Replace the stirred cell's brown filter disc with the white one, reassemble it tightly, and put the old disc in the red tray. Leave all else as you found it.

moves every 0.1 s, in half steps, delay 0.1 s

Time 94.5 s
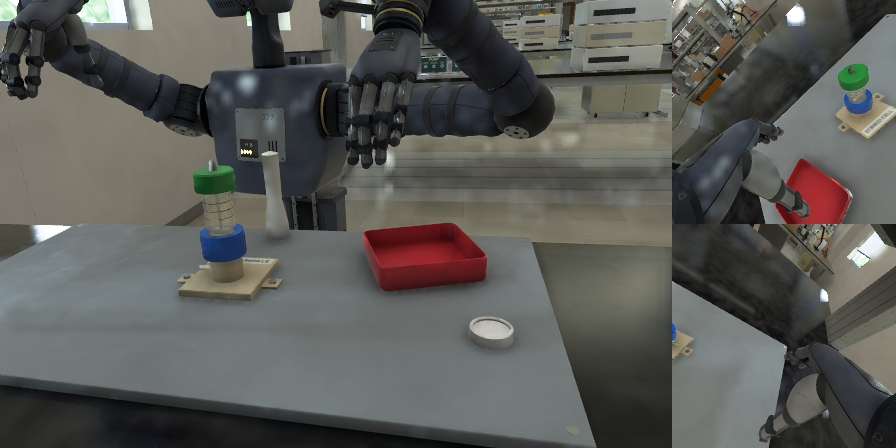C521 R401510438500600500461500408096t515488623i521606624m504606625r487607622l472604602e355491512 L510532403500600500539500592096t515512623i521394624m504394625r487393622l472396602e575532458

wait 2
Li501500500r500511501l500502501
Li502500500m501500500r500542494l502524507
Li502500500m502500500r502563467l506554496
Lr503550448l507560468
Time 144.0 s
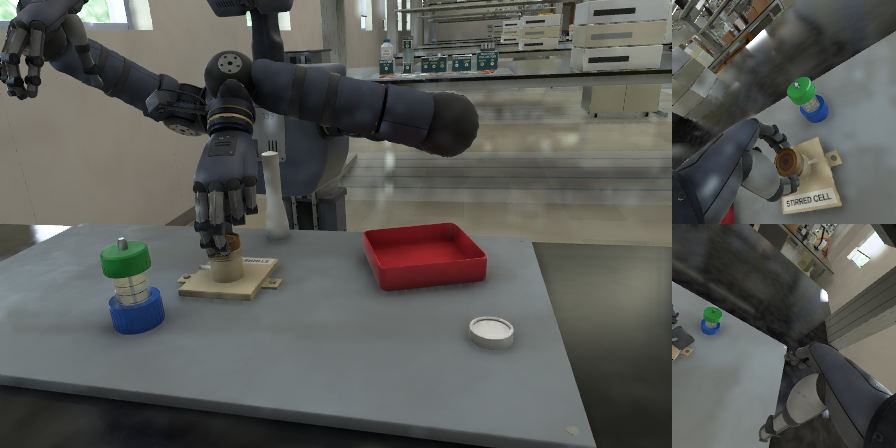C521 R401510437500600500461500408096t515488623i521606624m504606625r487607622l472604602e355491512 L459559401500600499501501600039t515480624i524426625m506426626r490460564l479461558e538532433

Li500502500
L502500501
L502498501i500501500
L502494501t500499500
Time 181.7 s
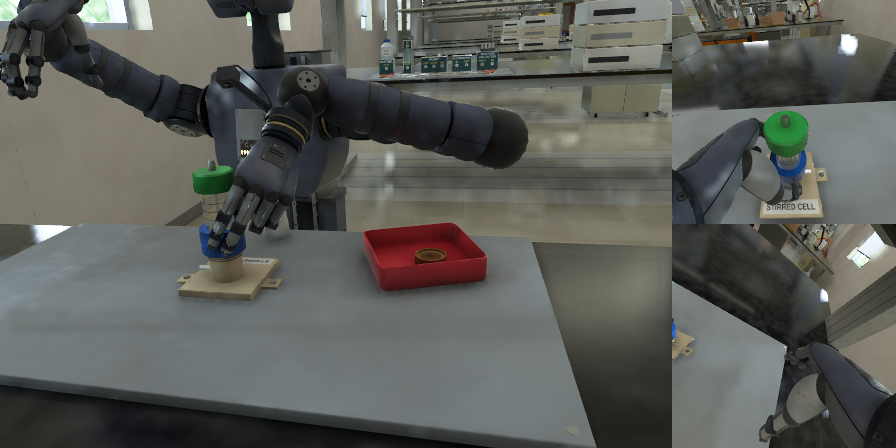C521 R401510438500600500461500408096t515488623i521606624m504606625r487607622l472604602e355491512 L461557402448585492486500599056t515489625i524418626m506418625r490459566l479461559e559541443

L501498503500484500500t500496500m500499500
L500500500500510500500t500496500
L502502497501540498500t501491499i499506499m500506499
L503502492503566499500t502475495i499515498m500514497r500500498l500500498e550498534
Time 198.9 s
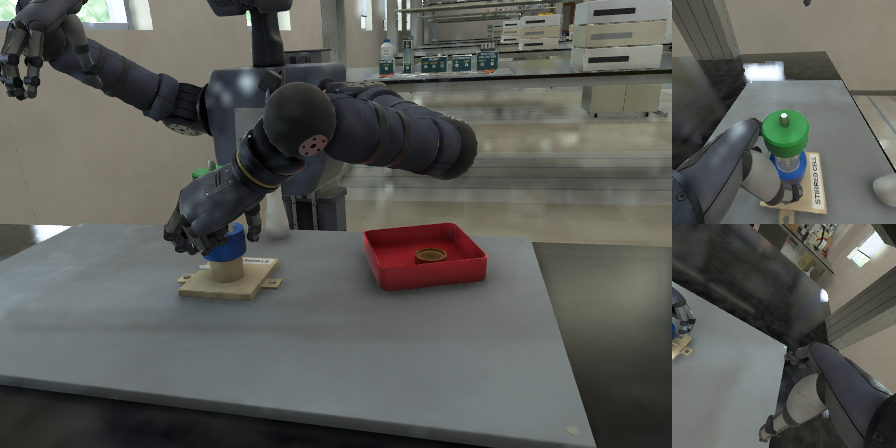C521 R401510437500600500461500408096t515488623i521606624m504606625r487607622l472604602e355491512 L460558400484585550595499533063t515492625i524415625m506415625r490460566l478460558e548540437

L507500507500410500500
L504500508500414500500l500501501
L502498508499418502500
L502500508502422501500
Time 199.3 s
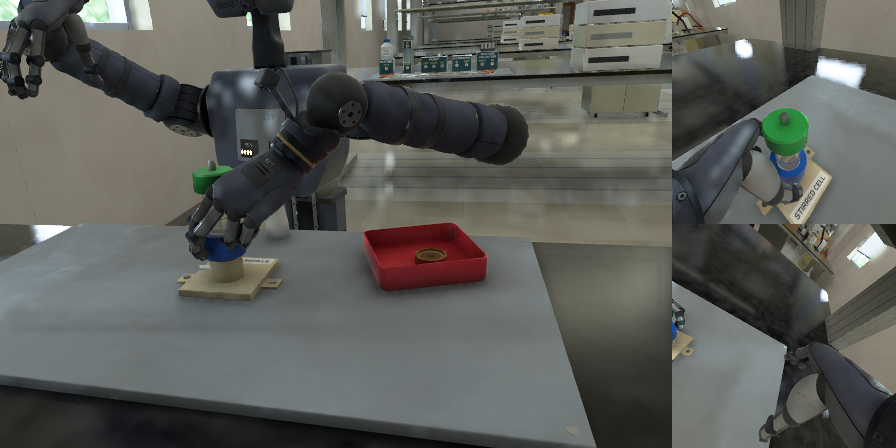C521 R401510438500600500461500408096t515488623i521606624m504606625r487607622l472604602e355491512 L461558401456585528554500584063t515492625i524415625m506415625r490460566l479461559e564538447

L502502508502422501500t500493500i500505500m500505500
L500500507500418500500t500491500
L499498504500428500500t500496500i500505500m500505500e470486477
L498496503499448502500t500496500i499500500m501500500
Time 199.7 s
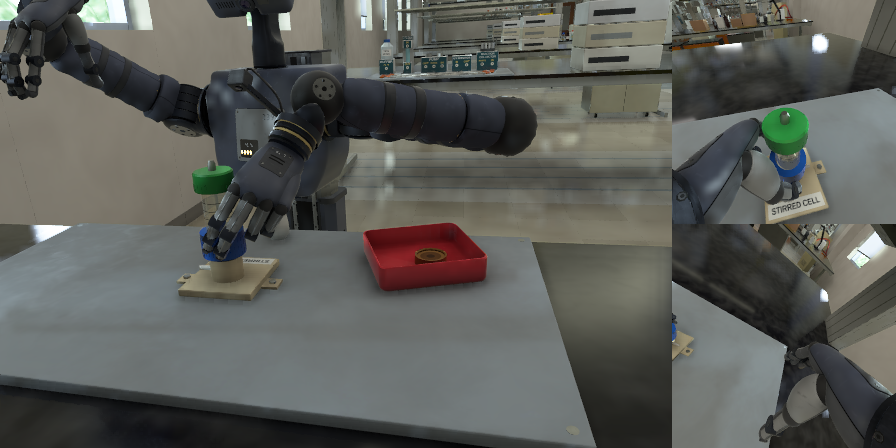C521 R401510438500600500461500408096t515488623i521606624m504606625r487607622l472604602e355491512 L460558401447585499499500600053t515486625i524418626m506418625r490460566l479461559e562535445

Lt501493499i499504500m500504499
L501500498500506500500t502475495i499512498m500512497r500500497l500499498
L503502495501536498500t504461488i499520496m499520494l501500497
L502502494501562498500r500500497l501499497
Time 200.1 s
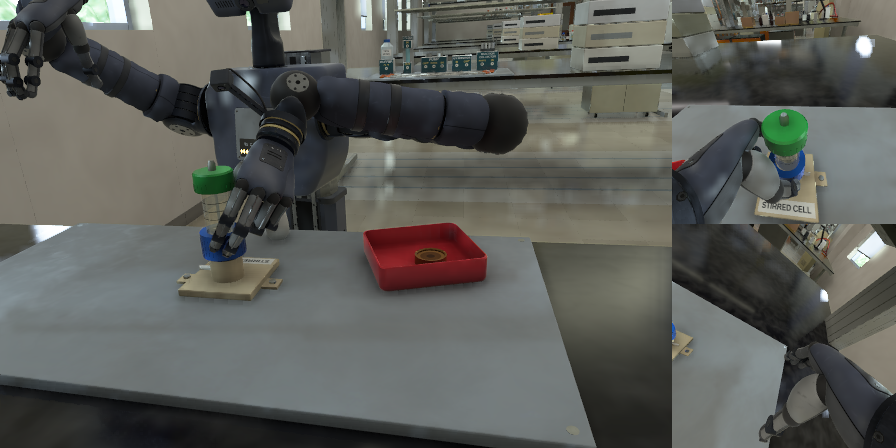C521 R401510438500600500461500408096t515488623i521606624m504606625r487607622l472604602e355491512 L460558401447585494489500599049t515484624i523420625m506420625r490460564l478461558e562535445

L501502491501576498500t503465490m500518496r500500497l501499497
L500500490502580501500t502471493i499516498m500515497r500500497
L497500491502582501500t501477495i499512499m500512498r500500497l500500498
L496500492500582500500t500483497i499509500m500509499r500500497l500500498
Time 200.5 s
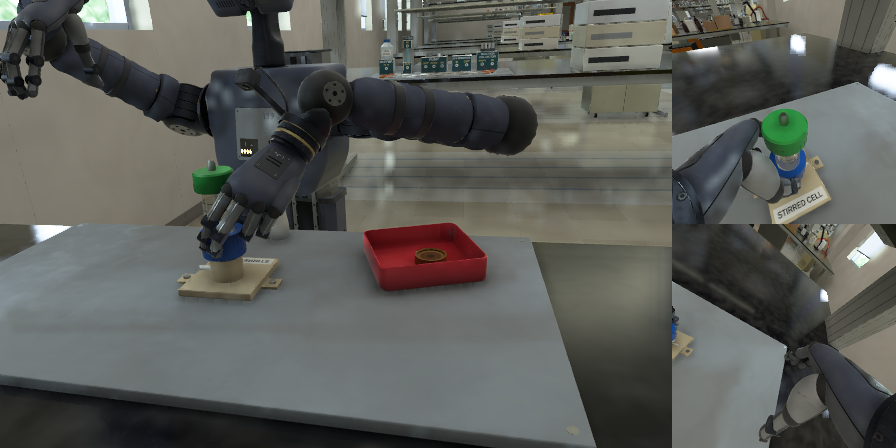C521 R401510438500600500461500408096t515488623i521606624m504606625r487607622l472604602e355491512 L461558401452585520537499593048t516484625i524421625m506420625r490460561l479460555e564537447

L494500491499584502500t500489498i499506499m500506499l500500498
L493500493501588503500t500492499i499505500m500505500r500499497l500499498
L492500494502590501500t500493499i499504499m500504499e402504448
L491500496500588500500t500490498i499505499m500505499r499499499l500499499e390494452
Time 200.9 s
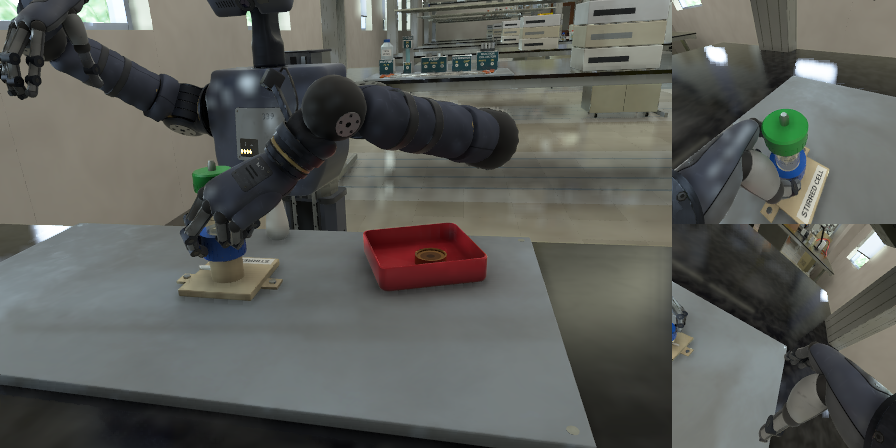C521 R401510438500600500461500408096t515488623i521606624m504606625r487607622l472604602e355491512 L460558400472585545585500553050t515485625i524420625m506420625r490459558l479460553e553540440

L491500499498580499500t500490499i499505500e386488458
L494498501500560500500t500496500i500501500m500501500r500500501e409488474
L497498501500540500500t500501500i500499500m500499500r501500500
L499500502498520499500t500501500i500497500m500497500l500501501
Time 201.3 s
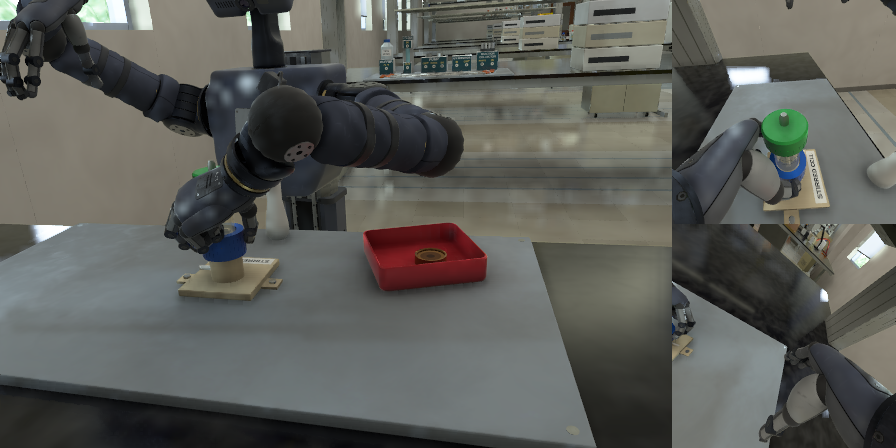C521 R400510437500600500461500408096t515488623i521606624m504606625r487607622l472604602e355491512 L459558400502585553600500496051t515487625i524420625m506420625r490459557l478459552e528538431

Lt500503500i500496500m500496500
Lt500504500i500495500m500495500
L500500500500500500500t500505500m500497500r499501502l501501503
Lt500503500r499501506l501501504
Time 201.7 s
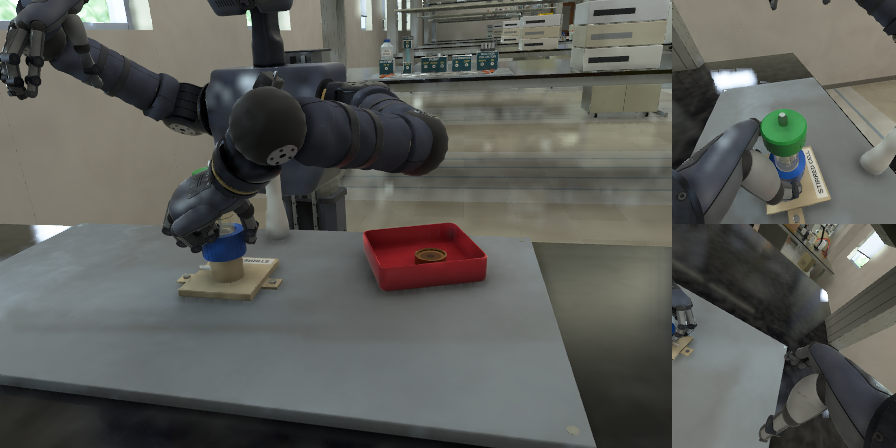C521 R401510438500600500461500408096t515488623i521606624m504606625r487607622l472604602e355491512 L460558400505585553600500490060t516490625i524415625m506415625r491459557l478460553e527538430

L500500500500498500500l500501503
L503500499500488500500r500500503
L503500499500476500500r500500502l500500502
L507500500500454500500r500500502
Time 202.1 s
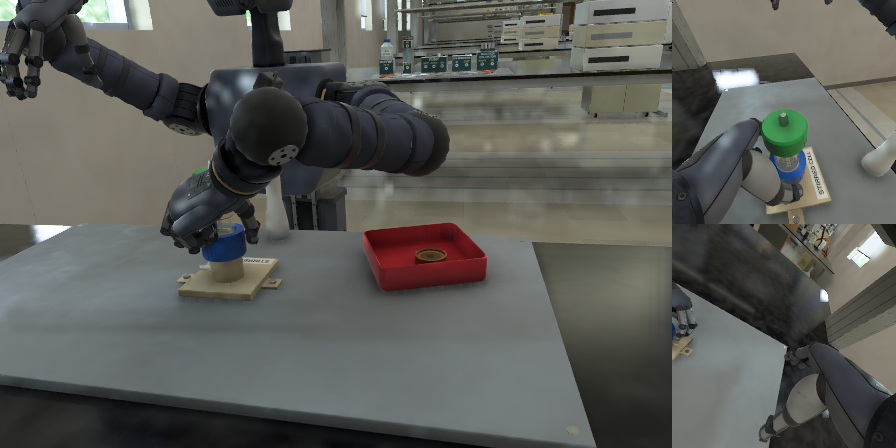C521 R400510437500600500461500408096t515488623i521606624m504606625r487607622l472604602e355491512 L459558400502585553600500496063t515492625i524414625m506415625r490460563l478461556e530539431

L509500501500434500500r500500502e599506529
L511500502500422500500r500500502l501500502
L508498506500416500500
L507498507499414502500
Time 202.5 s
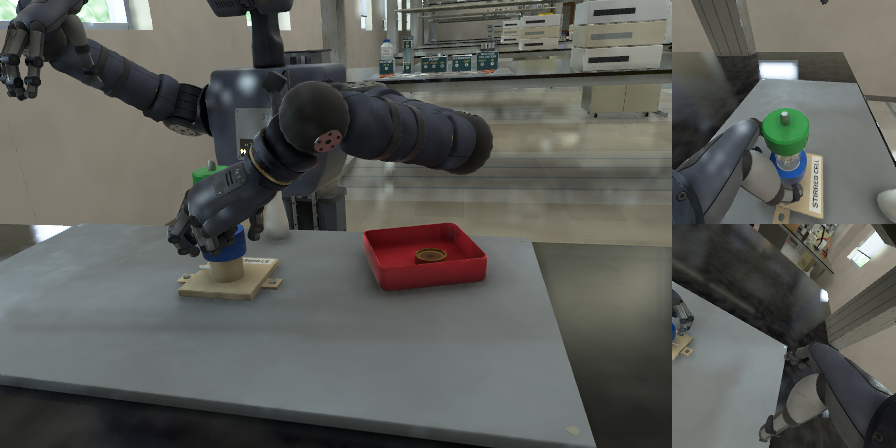C521 R401510437500600500461500408096t515488623i521606624m504606625r487607622l472604602e355491512 L460559400477585547589499545063t515492625i524414625m506415625r490460565l479461559e552539439

L504500508500416500500
L504498508500420500500
L502498508500422500500
L502500508502422501500
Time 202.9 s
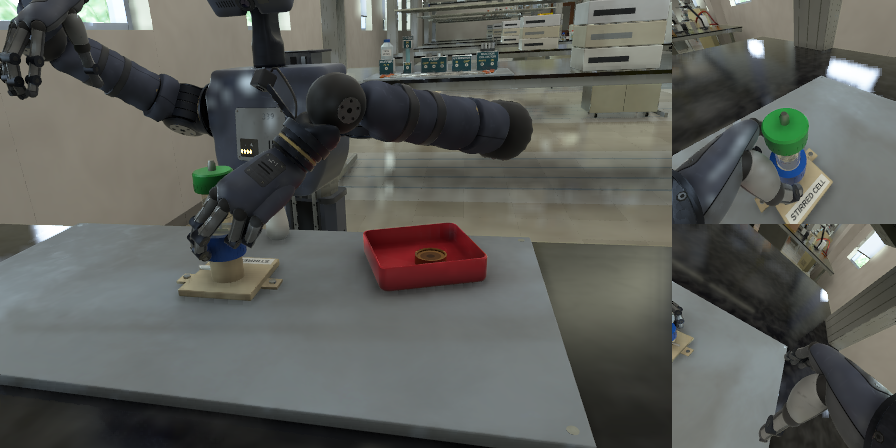C521 R401510438500600500461500408096t515488623i521606624m504606625r487607622l472604602e355491512 L461558401456585528553500585063t515492625i524414625m506415625r490460566l479461559e563537446

L500500507502426501500t500498500i500503500m500502500
L501498503499440502500t500489500i500511500m500511500e490490490
L499498502499460502500t500488500i500512500m500512500
L499498502500480500500t500498500i500501500m500501500
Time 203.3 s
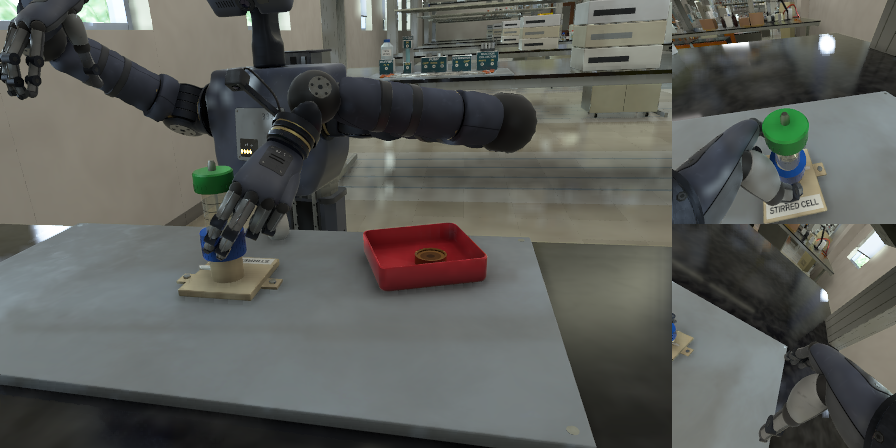C521 R401510438500600500461500408096t515488623i521606624m504606625r487607622l472604602e355491512 L461558401447585500500500600051t515487625i524420625m506420625r490460566l479461559e563534446

Lt502485498i499506499m500505498r500500498l500500499
Lt504467492i498514497m500513495r500500497l500500497
L500500500t505457486i498521496m500520494
L501500498500504500500r500500497l501499497
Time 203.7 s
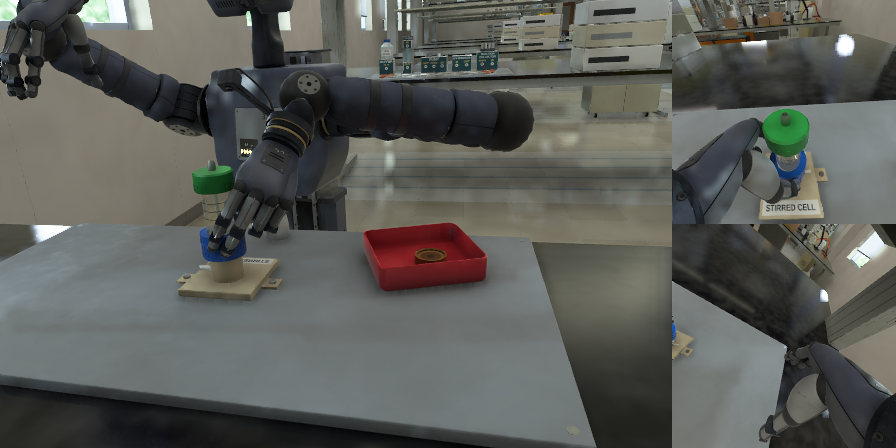C521 R401510438500600500461500408096t515488623i521606624m504606625r487607622l472604602e355491512 L461558401447585497495500600048t515484624i524421625m506421625r490460564l479461557e562534446

L499500497500512500500t505456484i498525494m499523493r500500497
L499500497500526500500t505458485l501499498
L499500494500538500500t504461487i498523495m500520494r500500497l500500498
L499500494500546500500t503465489i498520496m501518495l500500498
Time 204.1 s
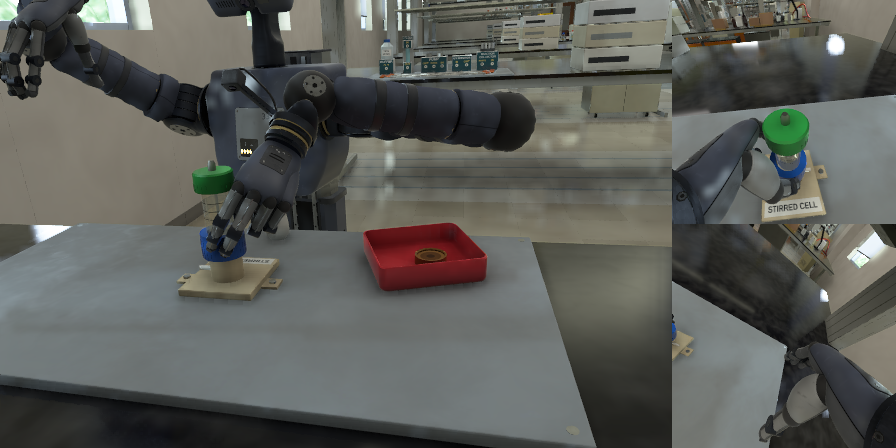C521 R401510438500600500461500408096t515488623i521606624m504606625r487607622l472604602e355491512 L461558401447585502505500600047t515484624i524421625m505422625r490460561l479460555e564535447

L498500496500550500500t502469491i498517497m500515496r500499497l500500498
L496500495500552500500t502472493i498515497m500513497l500499498
L496500495500554500500t502474495i499514498m500512498
L498500496500554500500t502475495r499499499l500499499
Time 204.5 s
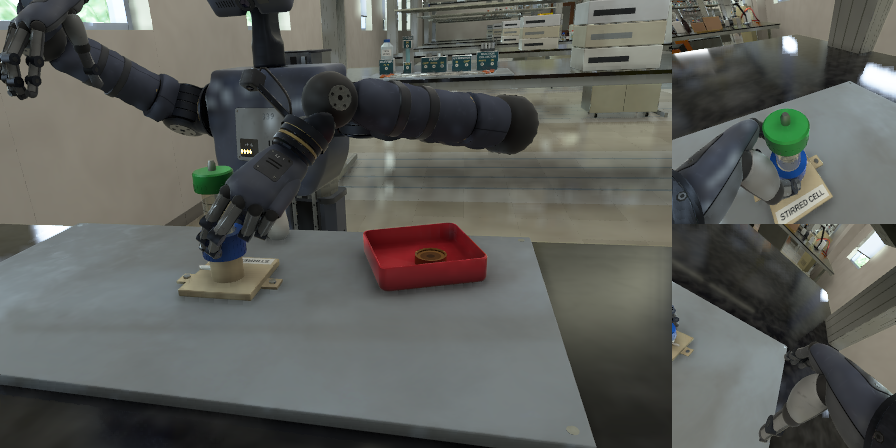C521 R401510438500600500461500408096t515488623i521606624m504606625r487607622l472604602e355491512 L461558401453585524545500589048t516485624i523422625m506422625r490459558l479459552e564537447

L497500498500554500500i499513498m500511498l500499499e473504479
L494500498500554500500r500499499
L496500499500554500500t501471493i498515498m500513497r500499499
L494500501500554500500t500467491i499517497m500514496r500498499
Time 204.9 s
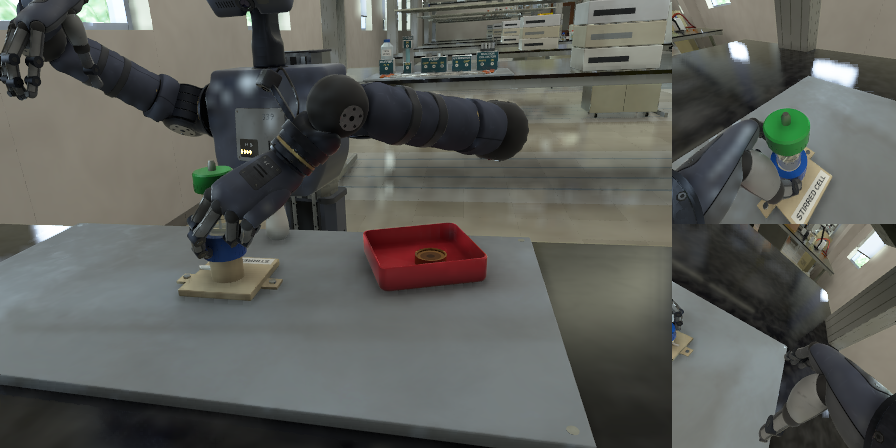C521 R401510437500600500461500408096t515488623i521606624m504606625r487607622l472604602e355491512 L460558400466585540576500565048t517485625i523422625m505423625r490458556l478458551e556538442

L494498501500554500500
L494498501501552498500t499466491i499518497m501514497
L495498504501550498500t498466491
L495498507501540498500
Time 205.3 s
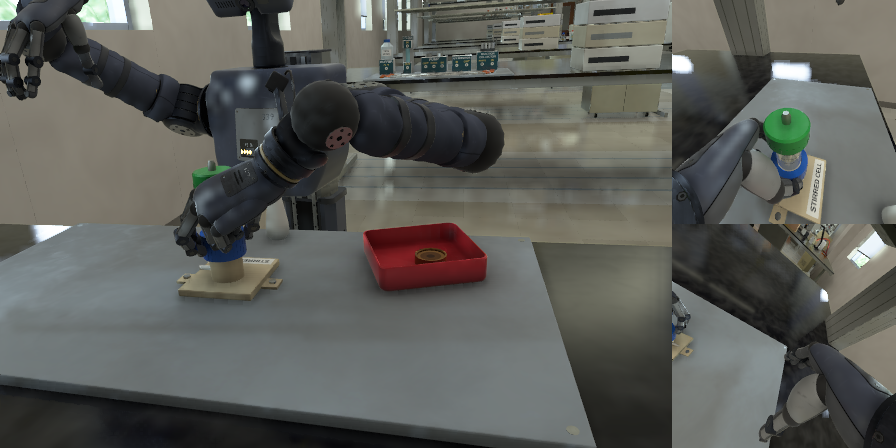C521 R401510437500600500461500408096t515488623i521606624m504606625r487607622l472604602e355491512 L460558399482585550594500533047t520485625i523422625m505424624r490457556l478458551e544540435

L496498509501528498500t494468491i500517497m501512497
L498498511499518497500t491469492m501510498
Lt489470492i501516498m502509499
L499498512
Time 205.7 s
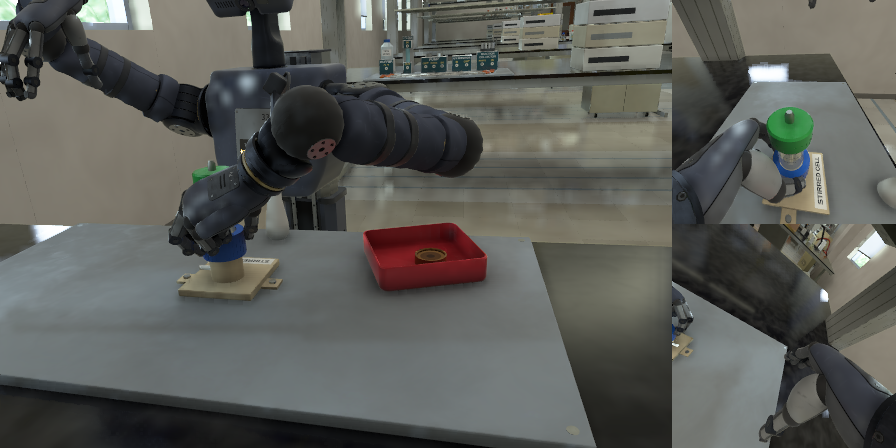C521 R401510437500600500461500408096t515488623i521606624m504606625r487607622l472604602e355491512 L460559399489585552598501520047t523486625i522421625m504425624r490457556l478458551e540539434

Lt487470492
L499498512501508498500t490475494i500514498m502508499
Lt495490499i500506500m501503500
Lt501501500i499500500m500500499
Lt501502500i500499500m500498500
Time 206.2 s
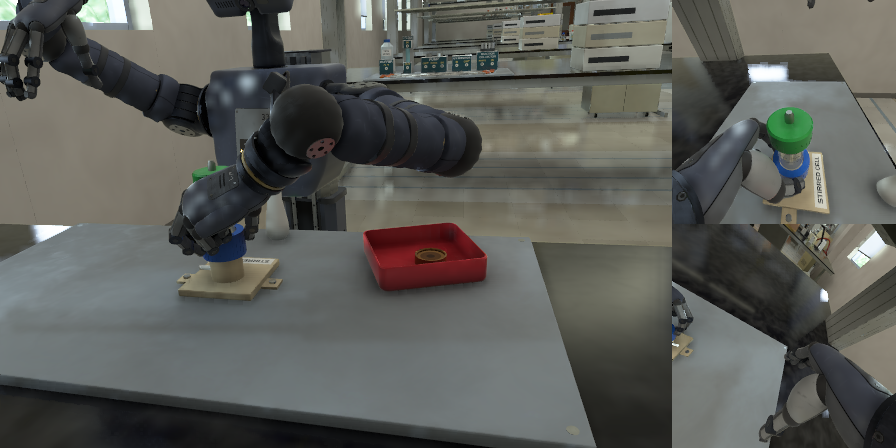C521 R401510437500600500461500408096t515488623i521606624m504606625r487607622l472604602e355491512 L460558399489585552598501519050t521487625i522420626m504424624r490457556l478458551e539539434

Lt501503500i500497500m500497500
Lt501503500i500496500m500497500
Lt498510500i501490500m501490501r500502503l500501503
L501502498t495508500i501492500m502487501r500501503
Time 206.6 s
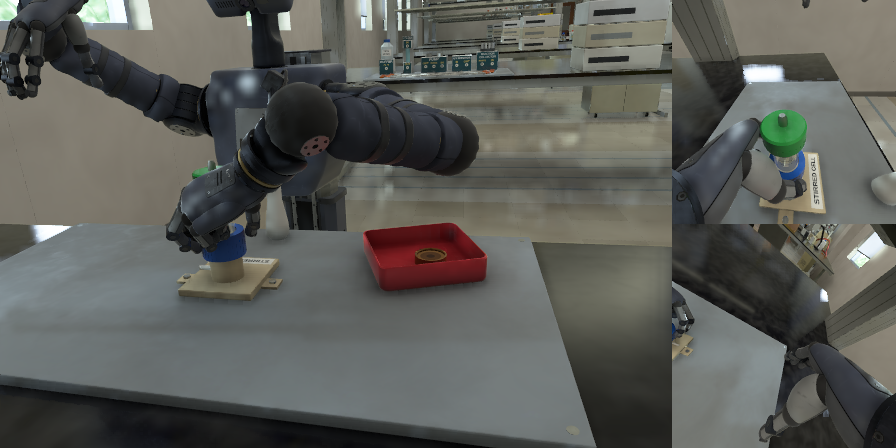C521 R401510438500600500461500408096t515488623i521606624m504606625r487607622l472604602e355491512 L460558401491585552599500516061t522492625i522414626m504418624r490457557l478458552e539539433

Lt494505500i501497500m502492501r500502506l501502506
Lm501498500l500501503
Lt497499499l500500503
Lr500500502l500500502
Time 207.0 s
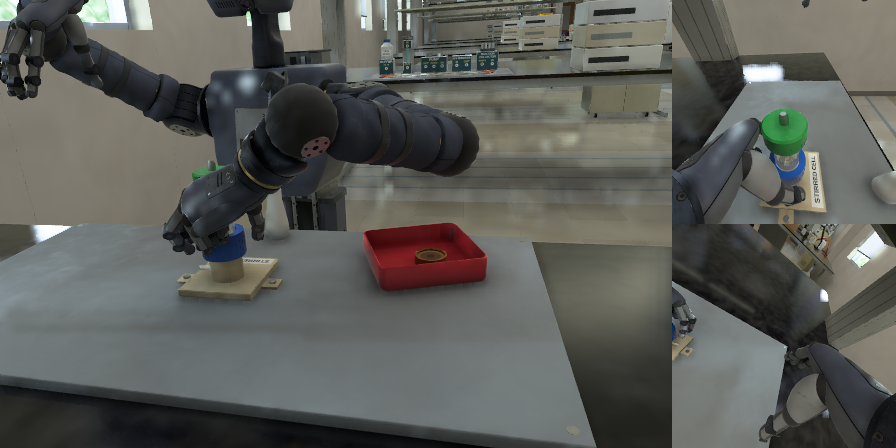C521 R401510438500600500461500408096t515488623i521606624m504606625r487607622l472604602e355491512 L460558400492585552599500516071t516497625i523411626m506410625r490459562l478460556e539539433

Lt499504500i501496500m500497500r500500502
L501496498500496500500t500511500i501489500m500490500r500500502
L502492497500490500500t500510500r500500502l501500501e514492505
L506484492500482500500e525486510
L509476487500474500500
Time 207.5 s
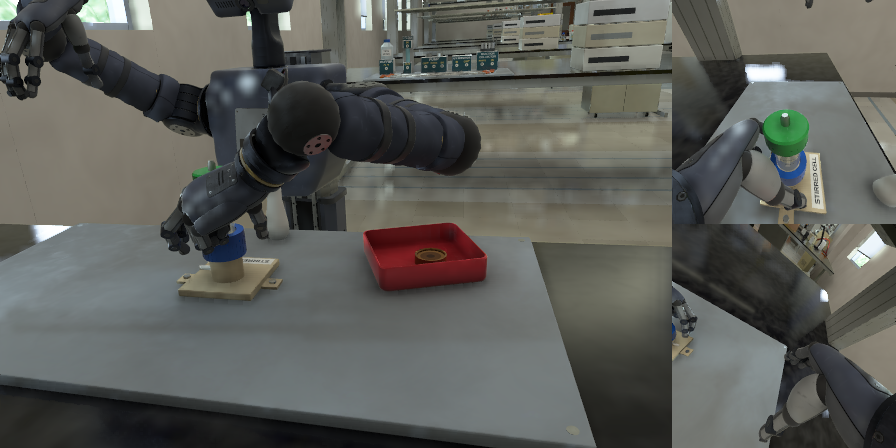C521 R401510437500600500461500408096t515488623i521606624m504606625r487607622l472604602e355491512 L460557400489585552598500521090t515506624i524400626m506401625r490459565l479460559e541538434

L515470481500468500500l500501501
L523466477500464500500
L531458475500464500500
L538452480498464499500
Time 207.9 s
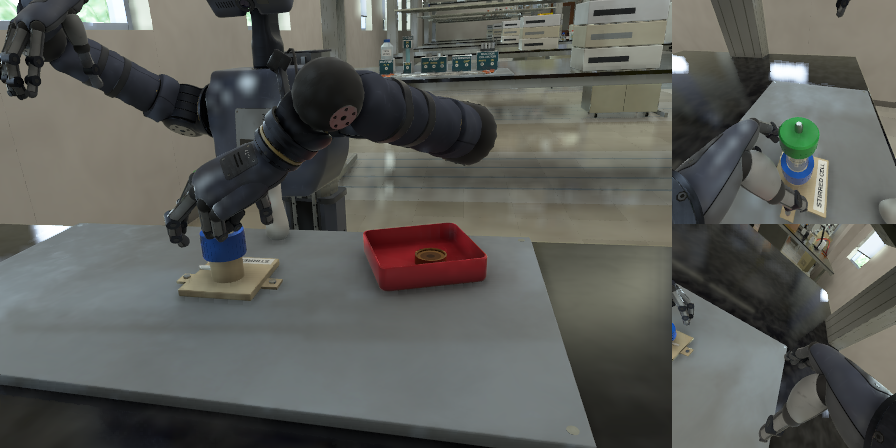C521 R401510437500600500461500408096t515488623i521606624m504606625r487607622l472604602e355491512 L464550395477585548589500545092t515507624i524400626m506400625r490459566l479461560e549535437

L546442500498466499500
L556432521500468500500
L557430534499470502500
L553438536500476500500
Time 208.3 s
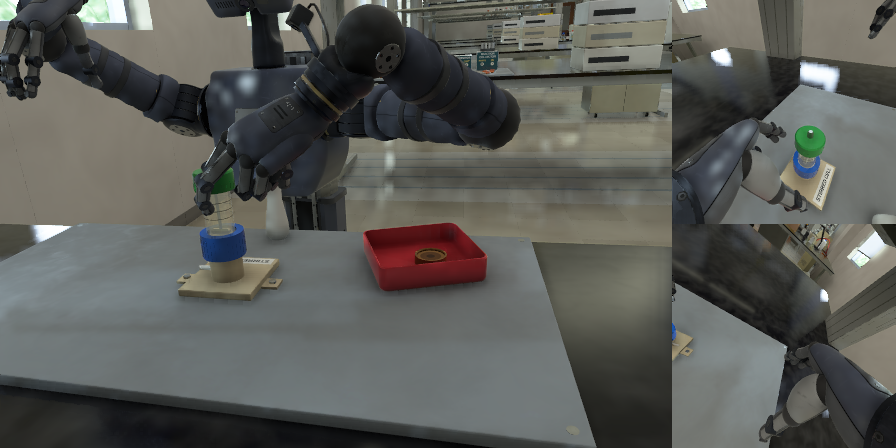C521 R401510437500600500461500408096t515488623i521606624m504606625r487607622l472604602e355491512 L472539395467585541577500564092t515507624i524400626m506400625r490459566l478461560e558531442

L540454527500482500500
L525470517500490500500
L510486510501496498500
hold
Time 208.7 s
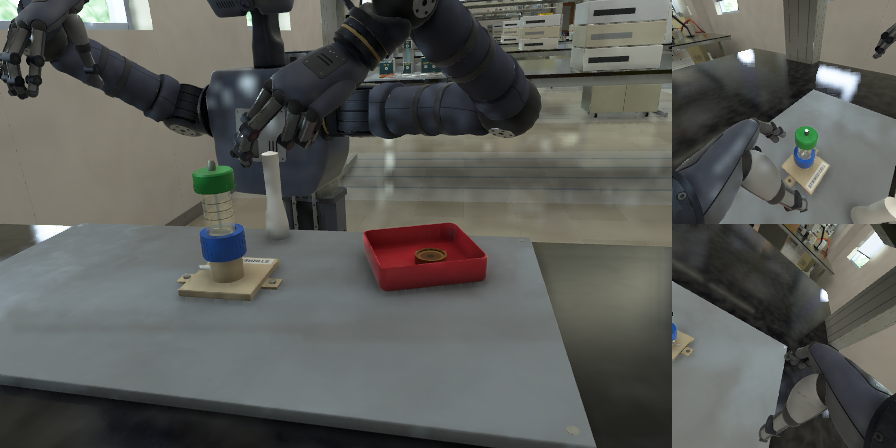C521 R401510438500600500461500408096t515488623i521606624m504606625r487607622l472604602e355491512 L481528401461585535567500574092t515507624i524400626m506400625r490459566l478461560e566529449

L500500500
hold
hold
hold
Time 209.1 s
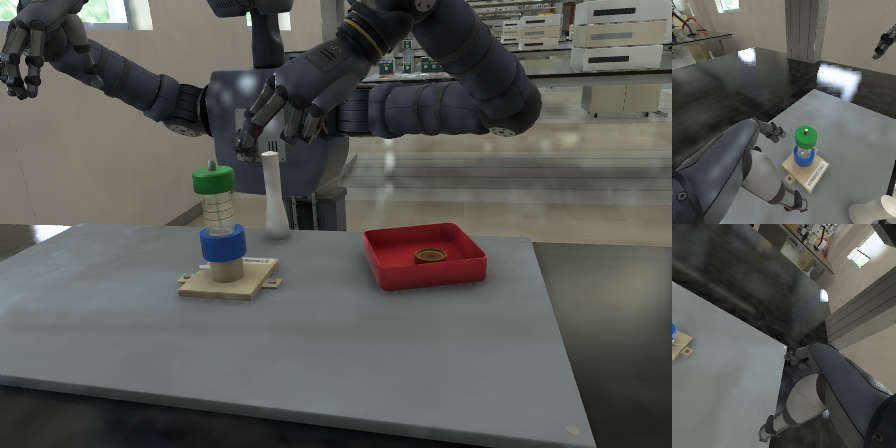C521 R401510438500600500461500408096t515488623i521606624m504606625r487607622l472604602e355491512 L482528401461585535567500575092t515507624i524400626m506400625r490459566l478461560e566529449

hold
hold
hold
hold
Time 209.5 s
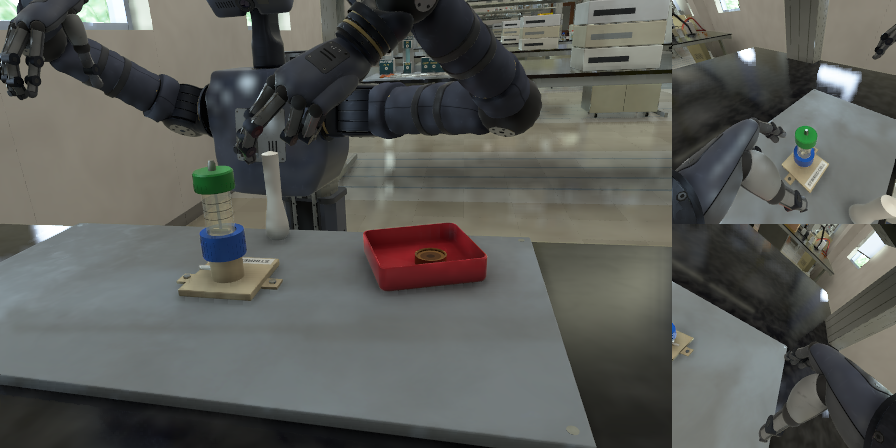C521 R401510438500600500461500408096t515488623i521606624m504606625r487607622l472604602e355491512 L482528401461585535567500574092t515507624i524400626m506400625r490459566l478461560e566529449

hold
hold
hold
hold
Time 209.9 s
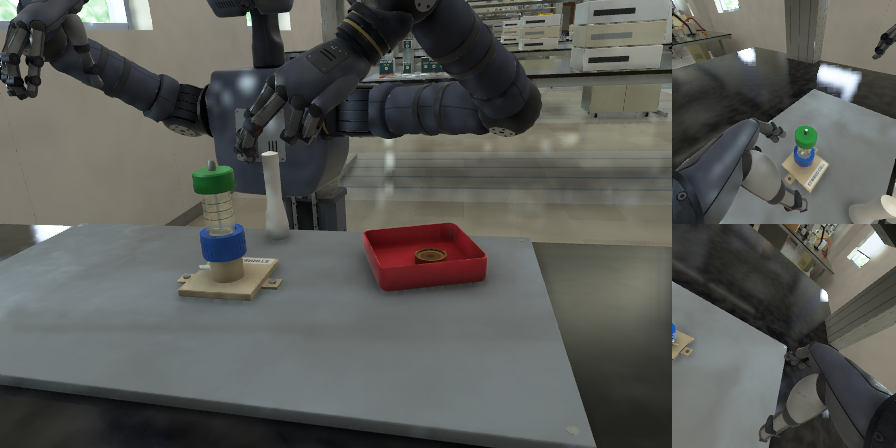C521 R401510438500600500461500408096t515488623i521606624m504606625r487607622l472604602e355491512 L482528401461585535567500574092t515507624i524400626m506400625r490459566l478461560e566529449

done
